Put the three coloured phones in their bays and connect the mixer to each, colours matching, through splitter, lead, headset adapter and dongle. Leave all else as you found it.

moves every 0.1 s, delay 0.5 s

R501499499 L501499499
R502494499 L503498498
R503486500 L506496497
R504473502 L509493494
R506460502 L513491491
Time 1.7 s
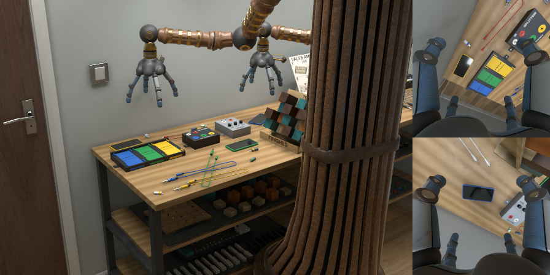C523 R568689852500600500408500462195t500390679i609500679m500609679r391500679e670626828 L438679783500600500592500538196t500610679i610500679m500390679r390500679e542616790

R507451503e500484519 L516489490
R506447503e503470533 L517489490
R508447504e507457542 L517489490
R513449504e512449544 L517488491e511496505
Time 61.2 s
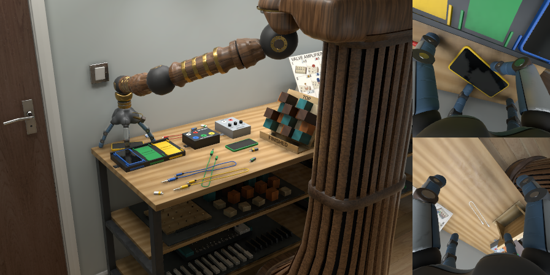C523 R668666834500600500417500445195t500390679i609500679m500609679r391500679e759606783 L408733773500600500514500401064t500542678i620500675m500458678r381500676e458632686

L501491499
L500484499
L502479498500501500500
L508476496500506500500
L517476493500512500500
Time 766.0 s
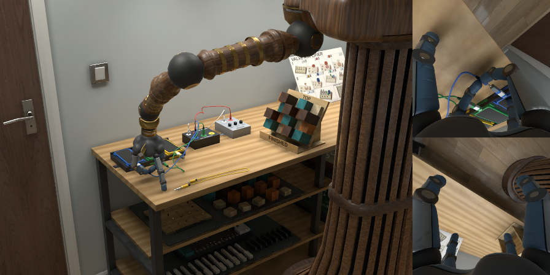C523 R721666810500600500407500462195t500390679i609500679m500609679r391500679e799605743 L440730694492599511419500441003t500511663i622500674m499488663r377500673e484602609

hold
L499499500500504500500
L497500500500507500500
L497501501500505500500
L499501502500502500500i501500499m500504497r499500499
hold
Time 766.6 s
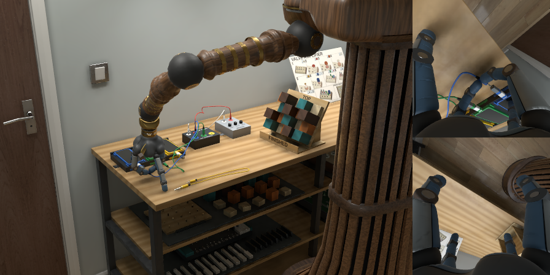C523 R721666810500600500407500462195t500390679i609500679m500609679r391500679e799605743 L440731694492599511419500441003t500511663i627500671m499488663r373500671e484602609

hold
hold
hold
hold
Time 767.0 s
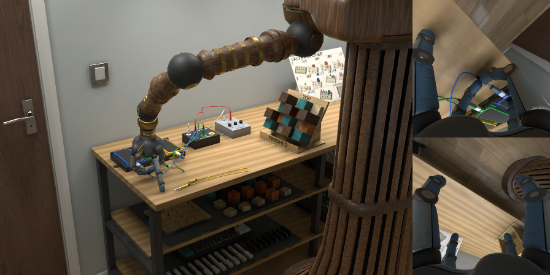C523 R721666810500600500407500462195t500390679i609500679m500609679r391500679e799605743 L439731695493599511415500447003t500511663i628500671m499488663r372500671e484602610

L501501501
hold
L501501501
L500502502
hold
L500500502
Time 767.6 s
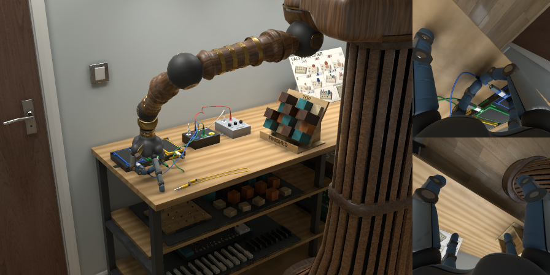C523 R721666810500600500407500462195t500390679i609500679m500609679r391500679e799605743 L439731695493599511415500447003t500511663i629500670m499488663r371500670e484603611

hold
L500499502
hold
hold
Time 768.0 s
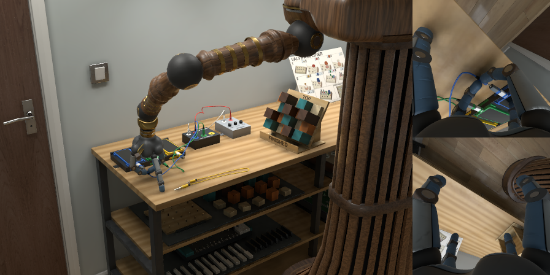C523 R721666810500600500407500462195t500390679i609500679m500609679r391500679e799605743 L439732696493599511415500447003t500511663i631501669m499488663r371500670e484603611

hold
hold
hold
L500501500500498500500
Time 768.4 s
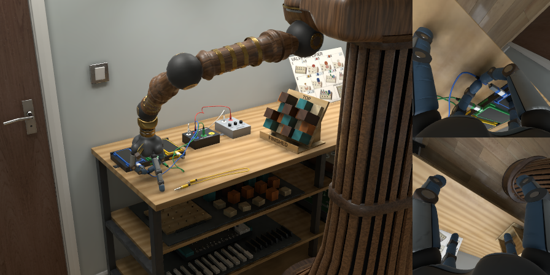C523 R721666810500600500407500462195t500390679i609500679m500609679r391500679e799605743 L439731697493599511415500447003t500511663i630501669m499488663r371500670e483603612

L500502500500495500500
L500502500501494500500e499501502
L501503500501494500500
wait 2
L500503499
hold
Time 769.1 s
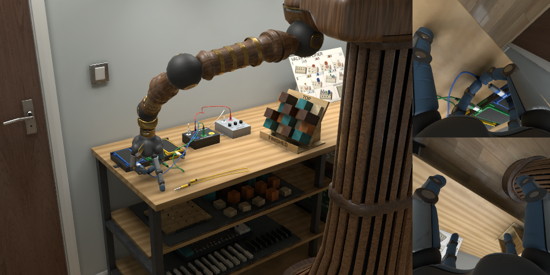C523 R721666810500600500407500462195t500390679i609500679m500609679r391500679e799605743 L439731697493599511417500445003t500511663i630501669m500488663r370499669e483603612

L500503499501498500500t500495496i499498501m500508494r501501501
L501505500501496500500t500487489m500519484r500501500
L501506500500495500500t500479481i496498503m500531470r503501502
L501506500t500475475i492498505m500536461r507502505
Lr508502505
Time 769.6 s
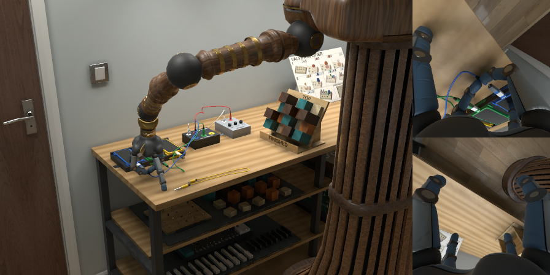C523 R721666810500600500407500462195t500390679i609500679m500609679r391500679e799605743 L439732697492599511419500441003t500510663i631502668m500488663r370499669e483603612

L501505500501498500500
L501506499r508502505
Lr508502505
hold
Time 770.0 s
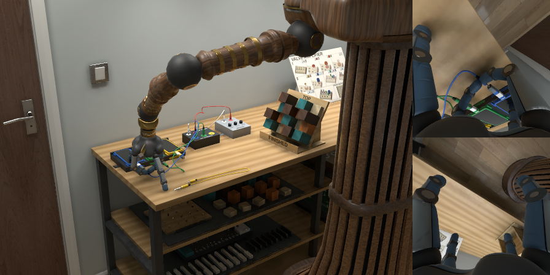C523 R721666810500600500407500462195t500390679i609500679m500609679r391500679e799605743 L439732697492599510421500438002t500510663i633502667m500489663r368498668e483604613

hold
L501506501501496500500
L500507502501494500500
L500507503501493500500
L499507503501493500500
L499507504501494500500
L498507504501495500500
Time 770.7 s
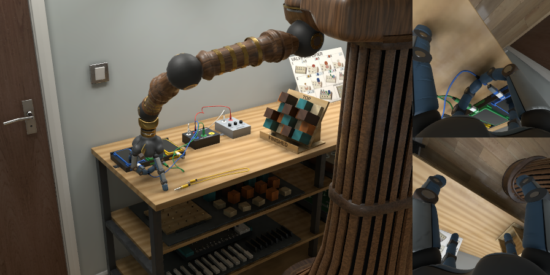C523 R721666810500600500407500462195t500390679i609500679m500609679r391500679e799605743 L439732697492599510421500438002t500510663i633503667m500489663r368498668e483604613

L497507504501497500500
L495507504501500500500
hold
L496507504
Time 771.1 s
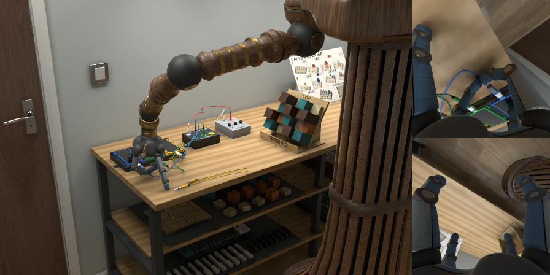C523 R721666810500600500407500462195t500390679i609500679m500609679r391500679e799605743 L439732697491599510425500434001t500510663i633504667m500489663r368495668e483604613

Li492499505r508504505
hold
hold
L496507505500497500500
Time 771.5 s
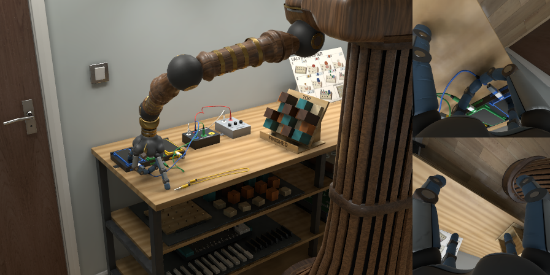C523 R722666810500600500407500462195t500390679i609500679m500609679r391500679e799605743 L439732698491599510425500434001t500510663i634502667m501489663r369496669e483605613

L496507507500495500500
L496507507
L495507507
L494507507500500499500i492497505r508504505
L493507507500502499500
L493507508500501499500
